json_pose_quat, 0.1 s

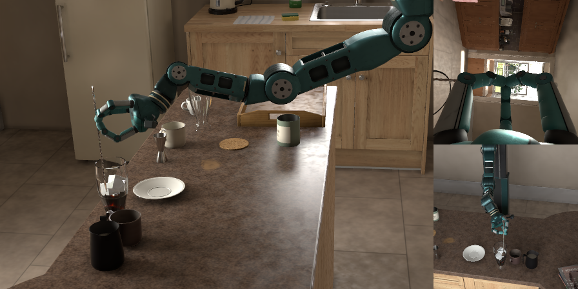R 833 247 304, 88 47 -7, 27 -38 88, 1, tips 0 -8 137, 7 4 137, -10 6 137. Camera 191 1840 902, 19 -91 -37, -98 -19 -5
{"arm": {"position": [0.833, 0.247, 0.304], "rotation": [0.199, 0.513, 0.519, 0.654], "gripper": 0.001, "thumb": [0.000, -0.008, 0.137], "index": [0.007, 0.004, 0.137], "middle": [-0.010, 0.006, 0.137]}}

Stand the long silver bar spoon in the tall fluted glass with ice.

{"arm": {"position": [0.832, 0.246, 0.291], "gripper": 0.000, "thumb": [0.000, -0.004, 0.134], "index": [0.002, 0.002, 0.133], "middle": [-0.004, 0.003, 0.134]}}
